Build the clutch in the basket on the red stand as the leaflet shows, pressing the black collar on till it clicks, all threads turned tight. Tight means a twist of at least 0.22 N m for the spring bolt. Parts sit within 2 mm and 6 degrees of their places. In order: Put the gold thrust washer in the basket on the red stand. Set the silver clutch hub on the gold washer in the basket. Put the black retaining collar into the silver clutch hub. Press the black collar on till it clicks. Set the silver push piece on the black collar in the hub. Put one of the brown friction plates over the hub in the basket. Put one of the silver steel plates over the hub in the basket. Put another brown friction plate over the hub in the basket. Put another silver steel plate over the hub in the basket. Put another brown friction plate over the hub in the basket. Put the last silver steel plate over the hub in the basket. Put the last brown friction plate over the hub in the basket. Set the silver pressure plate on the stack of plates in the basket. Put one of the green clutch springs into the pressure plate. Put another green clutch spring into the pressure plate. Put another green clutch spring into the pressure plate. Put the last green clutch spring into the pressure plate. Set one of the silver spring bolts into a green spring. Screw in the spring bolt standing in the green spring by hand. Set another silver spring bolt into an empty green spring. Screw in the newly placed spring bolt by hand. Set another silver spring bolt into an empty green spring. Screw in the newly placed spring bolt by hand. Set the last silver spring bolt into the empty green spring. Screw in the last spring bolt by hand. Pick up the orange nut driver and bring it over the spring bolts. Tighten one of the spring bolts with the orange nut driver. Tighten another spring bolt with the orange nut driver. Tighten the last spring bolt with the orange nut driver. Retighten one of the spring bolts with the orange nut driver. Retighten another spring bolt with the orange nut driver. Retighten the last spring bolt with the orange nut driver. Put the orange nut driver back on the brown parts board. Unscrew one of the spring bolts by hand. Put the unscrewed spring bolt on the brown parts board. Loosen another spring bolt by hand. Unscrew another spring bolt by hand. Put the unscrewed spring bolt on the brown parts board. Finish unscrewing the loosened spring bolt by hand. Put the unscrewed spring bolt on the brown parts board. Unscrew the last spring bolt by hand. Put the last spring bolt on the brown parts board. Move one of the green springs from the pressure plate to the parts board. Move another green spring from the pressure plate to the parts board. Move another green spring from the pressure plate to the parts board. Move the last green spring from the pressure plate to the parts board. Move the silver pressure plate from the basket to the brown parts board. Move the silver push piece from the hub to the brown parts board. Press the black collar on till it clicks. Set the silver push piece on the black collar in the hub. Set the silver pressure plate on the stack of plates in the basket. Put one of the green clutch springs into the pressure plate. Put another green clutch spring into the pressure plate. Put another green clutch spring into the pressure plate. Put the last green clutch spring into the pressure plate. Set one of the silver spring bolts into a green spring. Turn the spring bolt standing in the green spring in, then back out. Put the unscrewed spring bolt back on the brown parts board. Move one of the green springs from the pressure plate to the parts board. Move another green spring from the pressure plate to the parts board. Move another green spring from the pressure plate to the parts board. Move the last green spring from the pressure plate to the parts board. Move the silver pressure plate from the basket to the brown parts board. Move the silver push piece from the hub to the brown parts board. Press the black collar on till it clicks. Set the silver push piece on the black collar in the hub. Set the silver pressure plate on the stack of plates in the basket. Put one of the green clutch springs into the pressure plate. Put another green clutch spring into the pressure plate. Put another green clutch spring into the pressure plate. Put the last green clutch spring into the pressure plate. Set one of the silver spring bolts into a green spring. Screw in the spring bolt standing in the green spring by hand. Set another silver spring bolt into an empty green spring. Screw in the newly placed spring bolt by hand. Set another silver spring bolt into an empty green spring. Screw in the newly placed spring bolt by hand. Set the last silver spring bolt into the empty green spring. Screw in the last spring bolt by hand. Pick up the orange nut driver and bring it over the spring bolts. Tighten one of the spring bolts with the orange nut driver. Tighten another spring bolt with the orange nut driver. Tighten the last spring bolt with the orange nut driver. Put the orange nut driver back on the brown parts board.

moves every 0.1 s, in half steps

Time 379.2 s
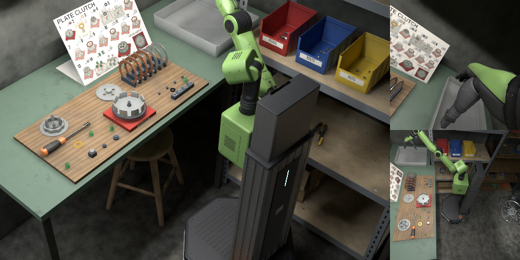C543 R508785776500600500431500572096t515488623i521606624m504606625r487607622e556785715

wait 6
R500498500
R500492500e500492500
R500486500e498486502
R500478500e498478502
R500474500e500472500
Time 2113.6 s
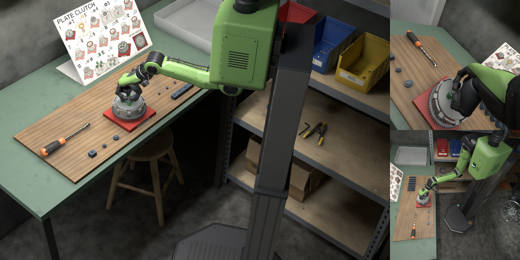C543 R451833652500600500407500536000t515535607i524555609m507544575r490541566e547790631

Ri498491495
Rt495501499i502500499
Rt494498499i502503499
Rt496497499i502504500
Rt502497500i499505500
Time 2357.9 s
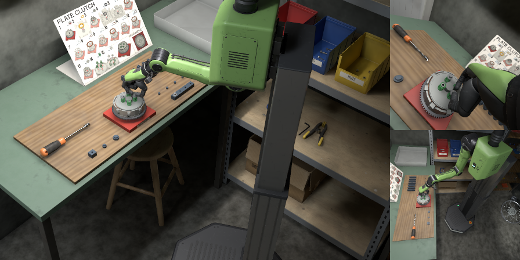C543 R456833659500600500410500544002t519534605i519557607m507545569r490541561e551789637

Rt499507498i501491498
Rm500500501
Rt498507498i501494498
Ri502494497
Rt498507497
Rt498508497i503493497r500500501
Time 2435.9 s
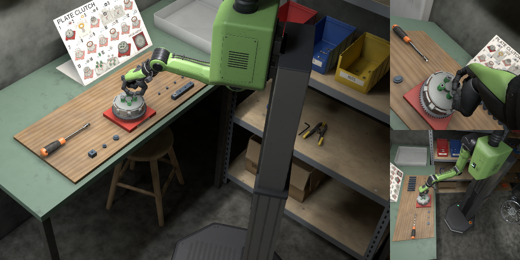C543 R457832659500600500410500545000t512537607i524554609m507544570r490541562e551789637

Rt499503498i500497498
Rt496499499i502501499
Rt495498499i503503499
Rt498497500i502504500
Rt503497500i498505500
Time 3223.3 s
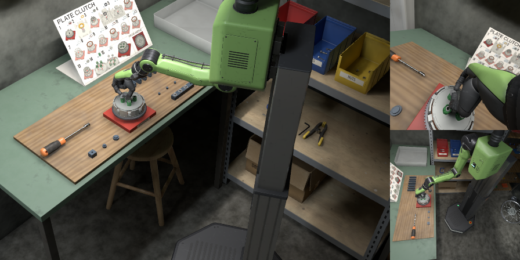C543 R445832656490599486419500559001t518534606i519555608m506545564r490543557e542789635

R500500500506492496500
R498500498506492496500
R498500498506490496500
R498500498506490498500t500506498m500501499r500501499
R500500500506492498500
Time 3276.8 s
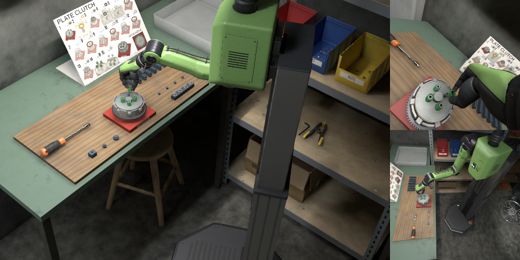C543 R453827664500600501413500549004t515534624i516560625m507545562r490543556e546788641

R563516522504506502500
R573530524504506502500
R577544522502508500500
R575558518498506500500
R571566514498506500500
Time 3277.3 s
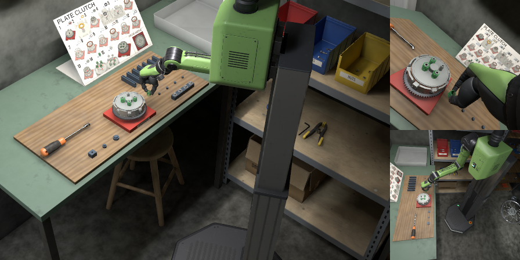C543 R471837670500600502416498554004t515534624i516560625m507545562r490543556e564785646

R563566511498504498500
R553558509498504498500
R538542506498502500500
R526526505
R512512501
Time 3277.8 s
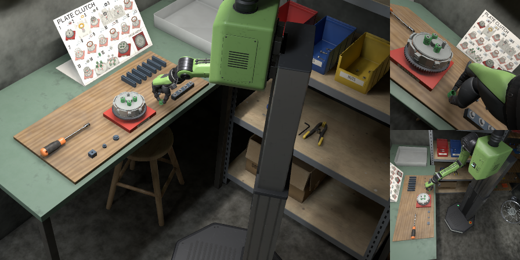C543 R482848671500600500417500556004t515534624i516560625m507545562r490543556e574783647

hold
hold
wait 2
R500510500500498502500
R500518500
R500518500500498502500
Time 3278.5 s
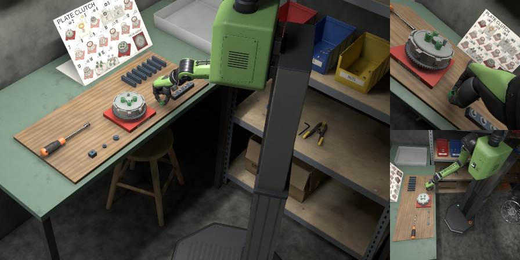C543 R482851671499600500416499555004t515534624i516560625m507545562r490543556e574783647

R500510500
R500506500
hold
hold
hold
hold
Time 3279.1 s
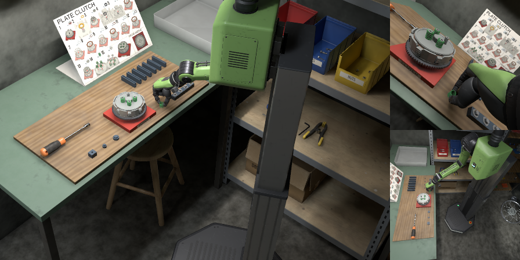C543 R482852671499600500416499554005t515533624i516562625m507545562r490543556e574783646

Rt501504499i501496499
Rt500501500i500501500
Rt500498500i500502500
Rt500497500i500503500
Rt500496500i500503500
Rt500496500m500500501
Ri499502500m500499505r500498505
Rt500498500m500498507r501497506
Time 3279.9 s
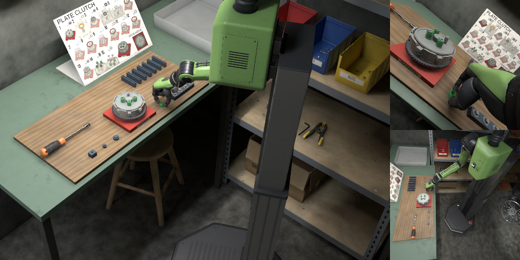C543 R482852671499600500416499554012t515528624i515566625m507544565r490542558e574783646

R500492500m500499508r501497507
R500482500r500499505
R496468498500502500500m500501505r500500504
R486454497m500500502
R466444494502502502500m499500502
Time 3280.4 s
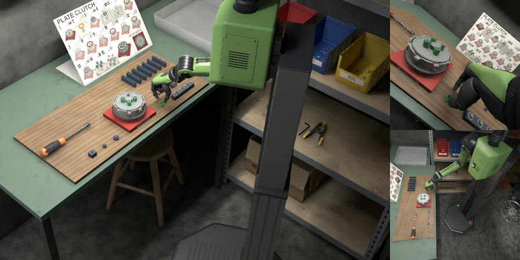C543 R481845671498600501417498556012t515527624i515566625m507543573r490540565e574782648

R441442489502500502500
R425444486502496502500
R417444483502494502500
R417448479502492502500
R416454471500490500500
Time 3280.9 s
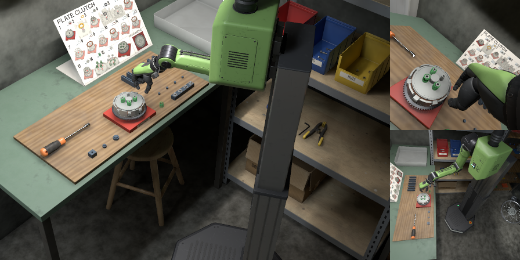C543 R461831667496600502414496552012t515527624i515566625m506543574r490540566e559787645

R418464463498488498500
R426474458498486496500
R442484461498486494500
R460490470498488496500
R477494481
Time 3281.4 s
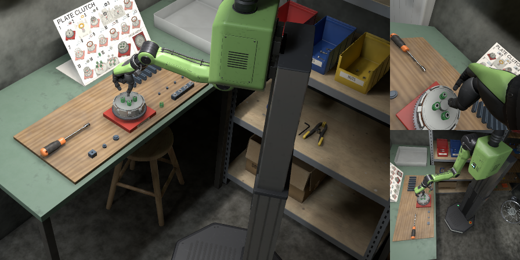C543 R446825658500600500409500542012t515527624i515566625m506543574r490540566e541789637

hold
hold
R500500498500500500500
hold
hold
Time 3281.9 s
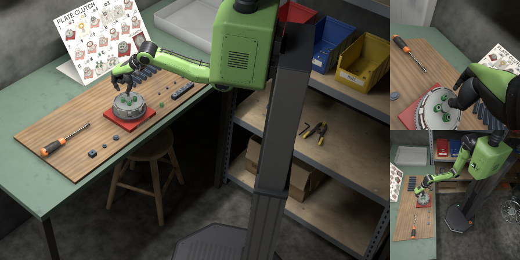C543 R445825658500600500409500542012t515527624i515566625m506543574r490540566e539789636

hold
R498512496498498496500
R496524492498498492500t501505499i501495499m500500499r500500499
R495528490498498492500t500500501i500499500m500500501r500500501
R496526492498498494500t500504499i500496499m500501500r500501500
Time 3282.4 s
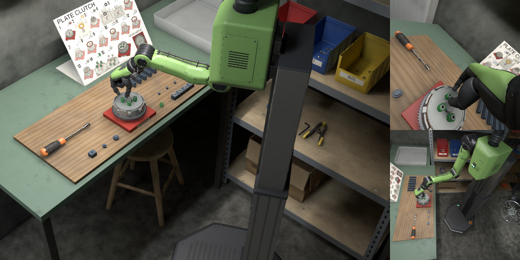C543 R445830656504600498409505540009t515529624i516564625m506543574r490540566e537789635

R498522496t500507498i500493498m500500497r500500497
R500518498t500499500i500501500m500500501r500500501
Rr500500501
Ri499505502m500500502
Rt500496501i499502501
Rt500503501i500496500
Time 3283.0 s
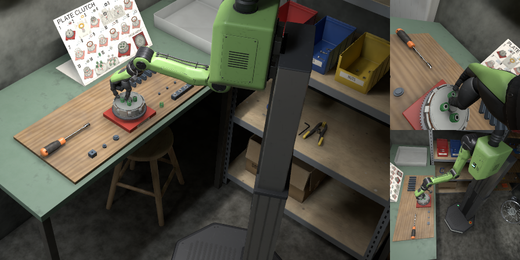C543 R444832656505600498408505540009t515531624i515566626m506543574r490540566e537789634

Ri501494500
R502504500t500504500i501494500
Rt500506500i500495500
Rt500504499i500497499
Rt501508497i501493497m500500498r500500498
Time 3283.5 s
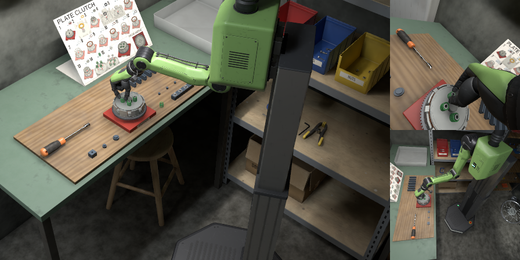C543 R445832656505600498408505540004t515533625i515560626m506543574r490540566e537789634

Rt501510497i501491497m500500497r500500497
Rm500500497
Rm500500497r500500497
Rm500500497r500500497
Rt501510497m500500497
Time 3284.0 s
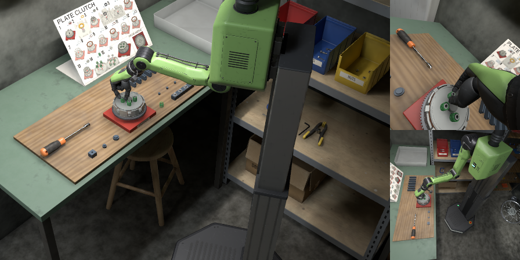C543 R445832656505600498408506540003t515533625i516559625m506544570r490541561e537789634

Rm500500497r500500497
hold
Rm500500497r500501497
hold
Rm500500497
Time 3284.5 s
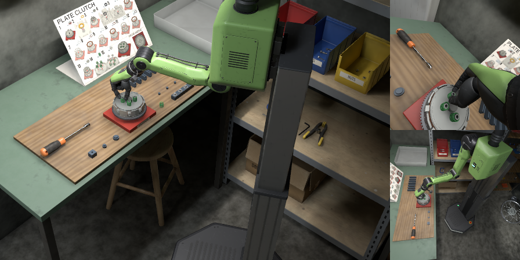C543 R445832656505600498408506540003t515533624i516559626m506544566r490541557e537789634

Rm500500497r500501499
R498500500
hold
hold
hold
